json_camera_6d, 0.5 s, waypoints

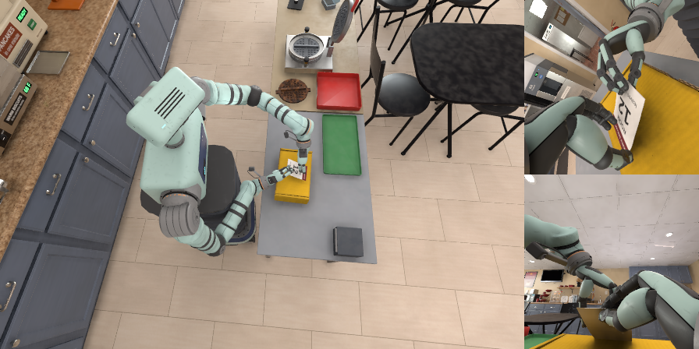R 121 -32 1119, 70 -51 50, 59 3 -81, 0, tips 12 33 104, 17 41 105, 4 46 104. L 188 -41 1144, 20 39 90, 5 -92 39, 42, tips 13 -12 105, 18 -66 105, 4 -67 105. Base. Camera 1171, -3 -38 -93
{"right": {"position": [0.121, -0.032, 1.119], "rotation": [-0.397, -0.860, -0.321, 0.590, 0.030, -0.807], "gripper": 0.000, "thumb": [0.012, 0.033, 0.104], "index": [0.017, 0.041, 0.105], "middle": [0.004, 0.046, 0.104]}, "left": {"position": [0.188, -0.041, 1.144], "rotation": [-0.978, 0.030, 0.204, 0.053, -0.919, 0.390], "gripper": 0.042, "thumb": [0.013, -0.012, 0.105], "index": [0.018, -0.066, 0.105], "middle": [0.004, -0.067, 0.105]}, "base": [0.000, 0.000, 0.000]}

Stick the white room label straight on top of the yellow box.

{"right": {"position": [0.113, -0.025, 1.139], "rotation": [-0.396, -0.860, -0.321, 0.591, 0.029, -0.806], "gripper": 0.000, "thumb": [0.013, 0.036, 0.103], "index": [0.017, 0.037, 0.103], "middle": [0.004, 0.044, 0.103]}, "left": {"position": [0.183, -0.013, 1.156], "rotation": [-0.978, 0.031, 0.205, 0.053, -0.918, 0.392], "gripper": 0.042, "thumb": [0.013, -0.012, 0.105], "index": [0.018, -0.066, 0.105], "middle": [0.004, -0.067, 0.105]}, "base": [0.000, 0.000, 0.000]}
